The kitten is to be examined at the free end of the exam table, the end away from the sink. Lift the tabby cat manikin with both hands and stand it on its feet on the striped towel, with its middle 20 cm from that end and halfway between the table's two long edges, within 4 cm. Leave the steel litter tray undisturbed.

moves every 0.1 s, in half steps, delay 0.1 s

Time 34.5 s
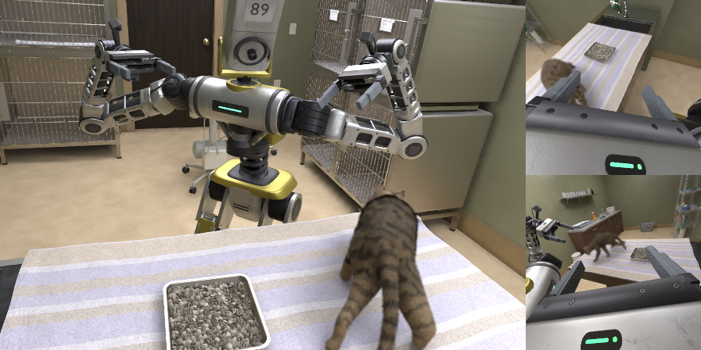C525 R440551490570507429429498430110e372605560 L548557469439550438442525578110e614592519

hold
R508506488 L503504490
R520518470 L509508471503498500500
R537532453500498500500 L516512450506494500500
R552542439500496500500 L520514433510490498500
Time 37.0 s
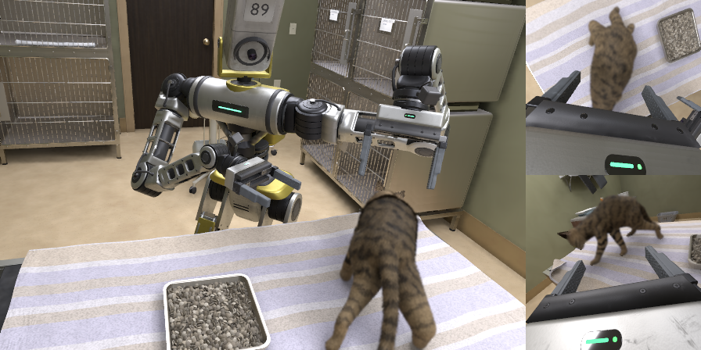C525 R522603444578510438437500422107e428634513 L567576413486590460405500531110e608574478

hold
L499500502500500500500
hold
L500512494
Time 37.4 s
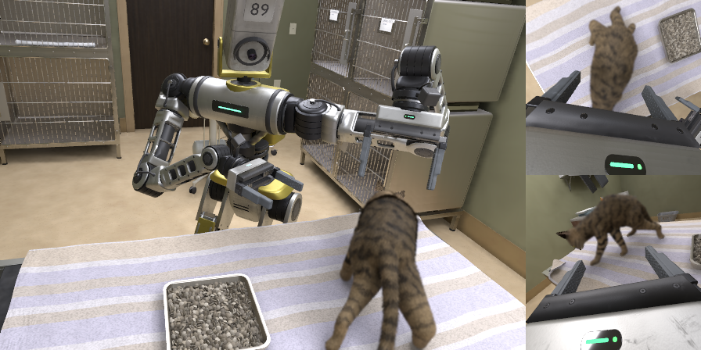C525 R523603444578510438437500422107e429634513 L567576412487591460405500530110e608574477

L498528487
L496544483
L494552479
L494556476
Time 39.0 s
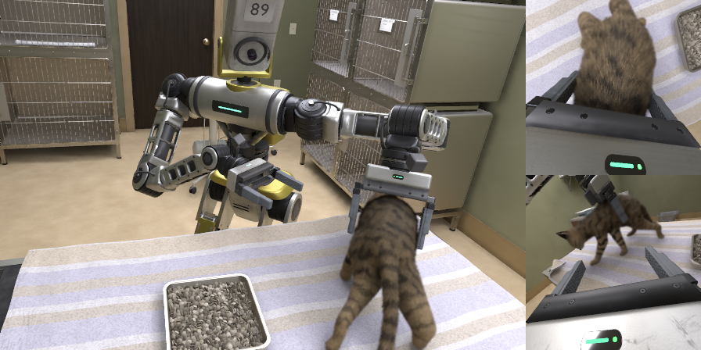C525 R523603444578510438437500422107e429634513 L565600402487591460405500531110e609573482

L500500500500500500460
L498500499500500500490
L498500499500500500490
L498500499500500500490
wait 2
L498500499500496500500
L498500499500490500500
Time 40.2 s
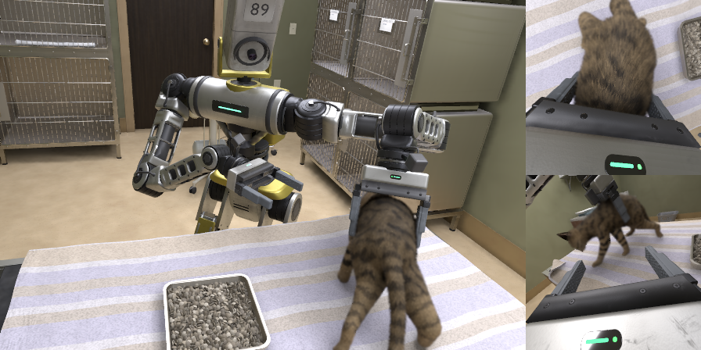C525 R523603444578510438437500422107e429634513 L564600402492591458402500519102e609573480

L500500494500466500500
L501500493500466500500
L501500493500466500500
L500500494500466500500
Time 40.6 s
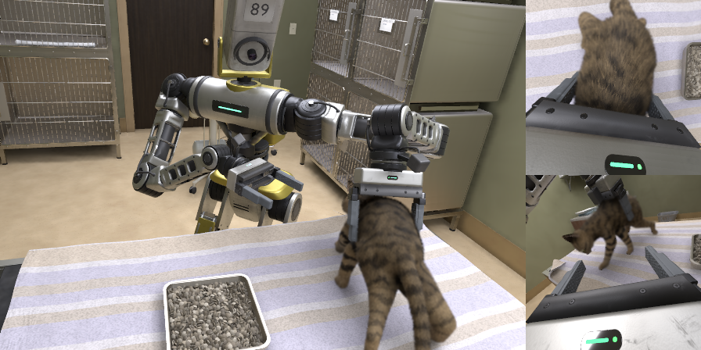C525 R523603444578510438437500422107e429634513 L564600400502591458400500496102e607575476

L500500494500466500500
L502500494500466500500
L502502494500466500500
L502500494500466500500
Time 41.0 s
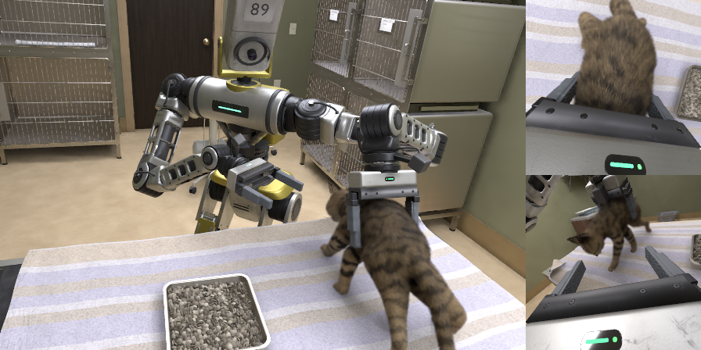C525 R523603444578510438437500422107e429634513 L564600399513591460405500470102e603579469

L501502496500466500500
L501500496500468500500
L504502495500470500500e486506480
L504502495500474500500
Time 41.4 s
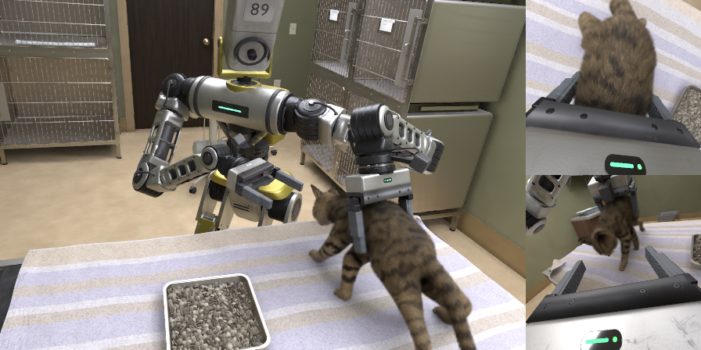C525 R523603444578510438437500422107e429634513 L564600398520591463412500452102e600580465

L503502497500480500500
L501502498500484500500
hold
hold
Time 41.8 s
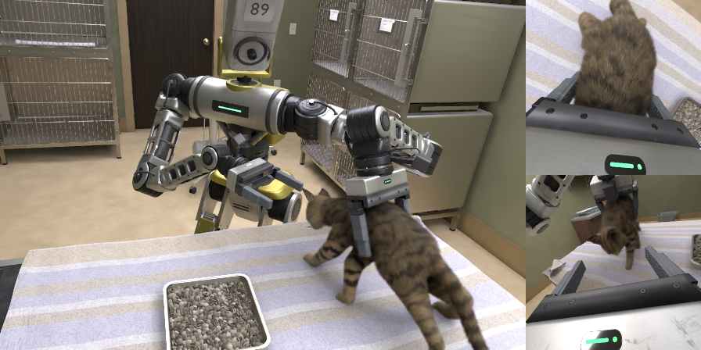C525 R523603444578510438437500422107e429634513 L565600398525590465418500442102e598581462

Re494494495
Re485486490
Re479480485
R501500498e480480483
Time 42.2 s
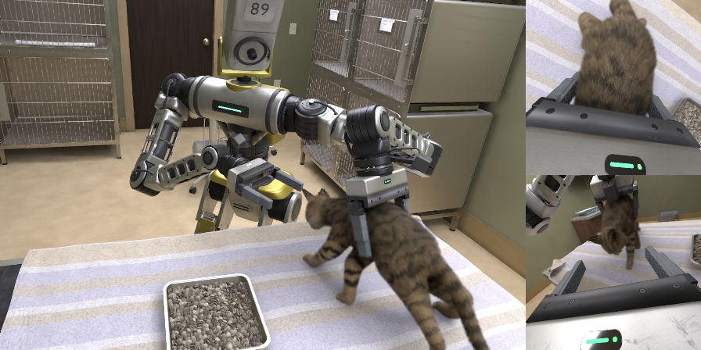C525 R523603444578510438437500422107e426632511 L565600398525590465418500442102e598581462

R515504489e506492487
R529506478500502500500
R542508472
R547510469500504500500
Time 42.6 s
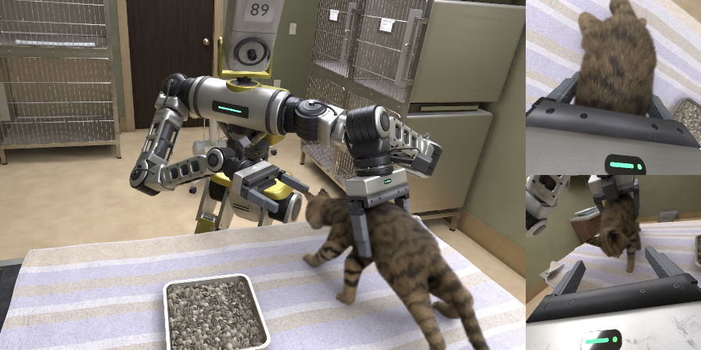C525 R527604441577510437437500423107e428631509 L565600398525590465418500442102e598581462

R548510465
R547508464
R540506466
R535504472
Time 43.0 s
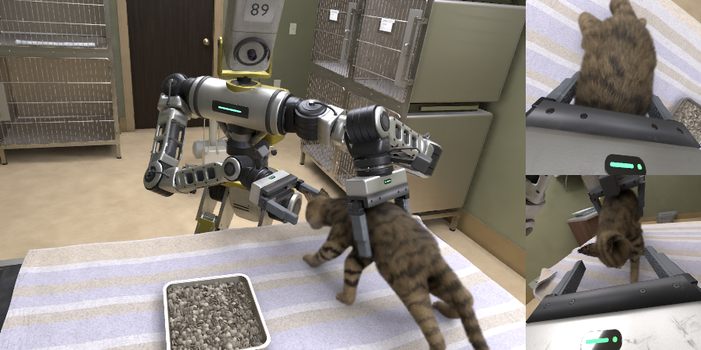C525 R537606433576510436436500423107e439629506 L565600398525590465418500442102e598581462

R528502476e520478483
R521502481e511478483
R513502488e505482488
R508502494e499488492
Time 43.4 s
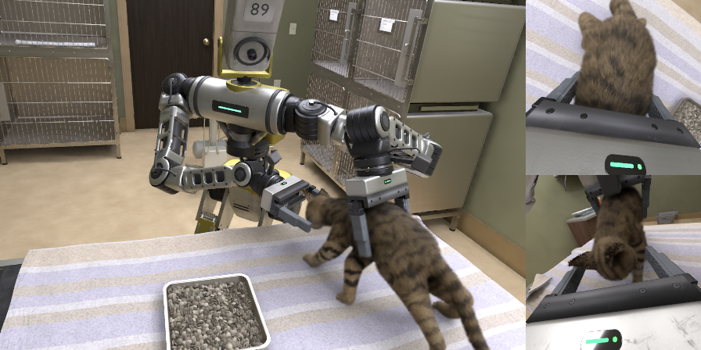C525 R543606429576510436436500423107e444624502 L565600398525590465418500442102e598581462

hold
hold
hold
R500500500500500500460
R500500500500500500460
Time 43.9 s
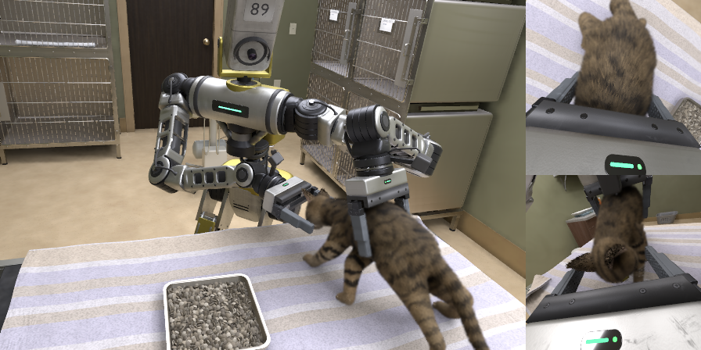C525 R544606428576510436436500423107e444623501 L565600398525590465418500442102e598581462

R500500500500500500460
R500500500500500500460
R498500499500500500490
R498500499500500500490
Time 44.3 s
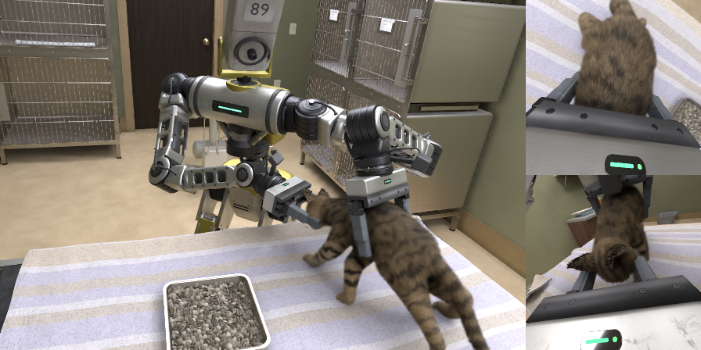C525 R544606428576510436436500423059e445623501 L565600398525590465418500442102e598581462

R498500499500500500490
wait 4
R500494500 L500494500
R500486500 L500486500
R501476498e496482486 L502472501500496500500
R502464501e494474482 L503458503e491490489
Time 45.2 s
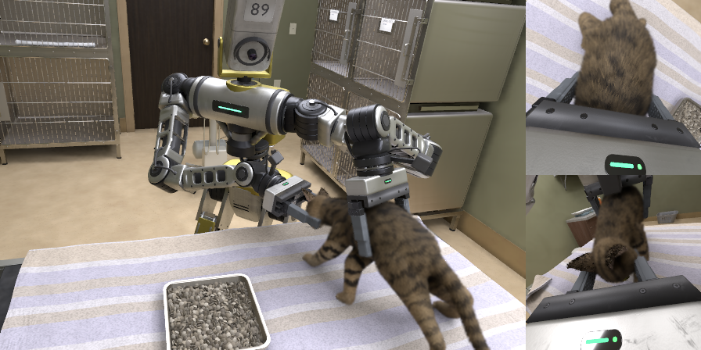C525 R544606428576511436436500423059e444622500 L565600397525591466419500442102e597581462

R503460503500498500500e496468480 L506448505497496500500e495474493
R506458502500496500500e498466480 L509444508497494500500e500462500
R510460503500496500500e500466482 L513438509497492500500e503458505
R515464504500494500500 L521444512499490502500e504460508
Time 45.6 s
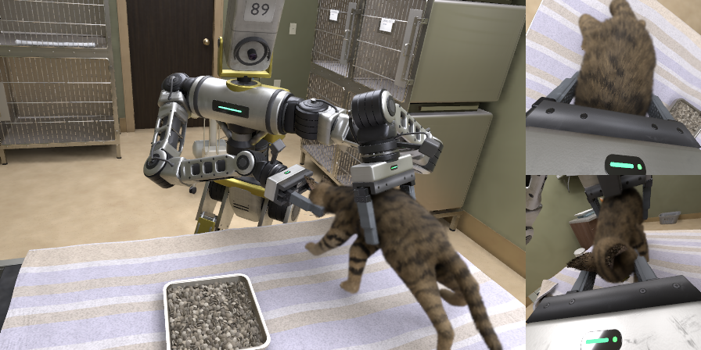C525 R545596428578510438438500421059e442614495 L567591398526591467420501439102e597575462

R519468503500490500500 L528452513499486502500e507464514
R519470503500490500500 L532460514499484502500e510468519
R523482504500488500500 L537472515497484500500e515480523
R530498505500484500500 L544488519497480500500e518496526
